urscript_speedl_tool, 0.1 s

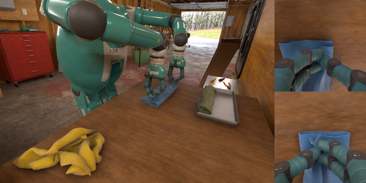R 85 293 615, -1 100 1, -84 -1 54, 0, tips 0 -7 145, 12 3 146, -12 1 146. L 230 296 817, 0 100 0, 85 0 -53, 0, tips 0 7 145, 12 -2 145, -12 -4 146. Base. Camera 1138, 1 41 91, 100 -3 0

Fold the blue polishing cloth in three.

speedl(in_tool([-0.003, 0.008, 0.027, 0.00, 0.00, 0.00]), a=5) # right
rq_move(255) # right
set_thumb([0.000, 0.000, 0.000]) # right
set_index([0.000, 0.000, 0.000]) # right
set_middle([0.000, 0.000, 0.000]) # right
speedl(in_tool([-0.002, -0.003, 0.020, 0.00, 0.00, 0.00]), a=5) # left
rq_move(255) # left
set_thumb([0.000, 0.000, 0.000]) # left
set_index([0.000, 0.000, 0.000]) # left
set_middle([0.000, 0.000, 0.000]) # left
set_base([0.000, 0.000, 0.00])
